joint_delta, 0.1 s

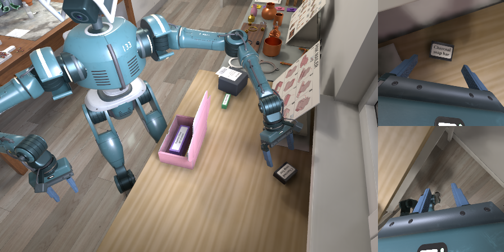R joints 78 78 -79 123 81 -83 45, 397 -329 127, 17 1 -99, 0 -100 -1, 50. L joints 91 48 -106 67 83 -53 31, 646 386 86, 44 5 -90, 11 -99 -1, 108. Torso joints 329. Base. Camera 960 -151 862, -60 31 -74, 51 86 -5

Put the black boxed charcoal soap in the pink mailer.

R500501500501500500500500 L467463511424495546484500 B500500500
